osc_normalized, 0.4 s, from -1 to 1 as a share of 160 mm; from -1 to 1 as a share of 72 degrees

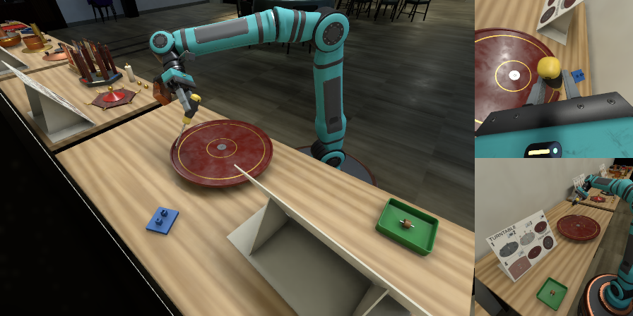R 673 -222 239, 13 76 -64, 77 33 54, 33. Base. Camera 969 384 603, -47 -58 -67, -77 64 -2

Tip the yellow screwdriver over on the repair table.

[-0.351, 0.127, 0.068, 0.121, 0.300, -0.333, 0.54, 0.000, 0.000, 0.000]
